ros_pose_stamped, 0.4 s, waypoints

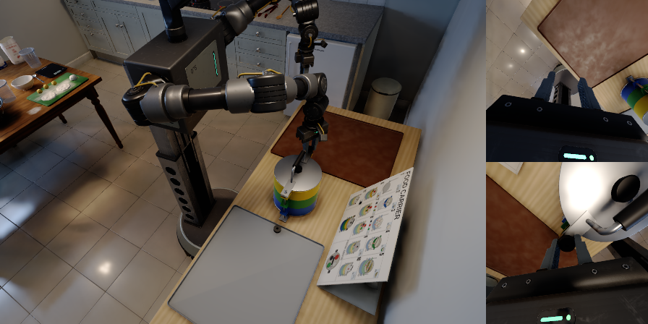R 537 29 207, 0 0 -100, -65 -76 0, 29. L 403 395 292, 0 0 -100, 49 -87 0, 45. Base. Camera 655 -761 1013, -31 59 -75, 91 40 -7
right_pose: {position: {x: 0.5366, y: 0.0290, z: 0.2069}, orientation: {x: 0.939, y: -0.344, z: 0.002, w: 0.000}}
right_gripper: {position: 0.0287}
left_pose: {position: {x: 0.4032, y: 0.3953, z: 0.2917}, orientation: {x: 0.968, y: 0.253, z: 0.000, w: 0.001}}
left_gripper: {position: 0.0448}
base: {forward: 0.0000, left: 0.0000, turn_left: 0.000}

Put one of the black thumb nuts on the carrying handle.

right_pose: {position: {x: 0.5366, y: 0.0290, z: 0.2069}, orientation: {x: 0.939, y: -0.344, z: -0.003, w: 0.001}}
right_gripper: {position: 0.0397}
left_pose: {position: {x: 0.4032, y: 0.3946, z: 0.2916}, orientation: {x: 0.968, y: 0.252, z: 0.000, w: 0.001}}
base: {forward: 0.0000, left: 0.0000, turn_left: 0.001}
